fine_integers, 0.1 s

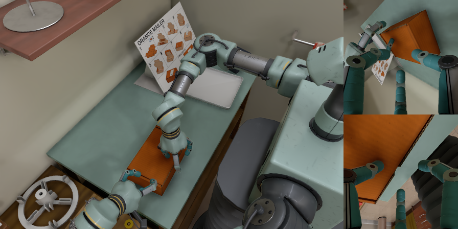R 372 17 94, -16 -1 -99, -99 -7 16, 67, tips 0 -41 146, 36 21 147, -36 21 147. L 405 181 159, 4 -79 -62, -3 62 -79, 43, tips 0 30 146, 25 -15 146, -26 -15 147. Base. Camera 137 451 933, 33 -55 -76, -86 -51 -1
37237,1675,9407,22124,-20579,-1622,6692,0,-4087,14619,3622,2053,14653,-3625,2098,14665,40469,18127,15902,-731,28079,-13685,4314,0,2984,14638,2519,-1474,14643,-2568,-1488,14668,0,0,0

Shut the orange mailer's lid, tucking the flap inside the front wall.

37404,-108,13587,22020,-20480,-1811,6604,0,-3987,14619,3595,2025,14648,-3638,2107,14682,40465,18130,15918,-731,28076,-13686,4347,0,3000,14641,2545,-1502,14653,-2594,-1516,14677,-4,-4,-2
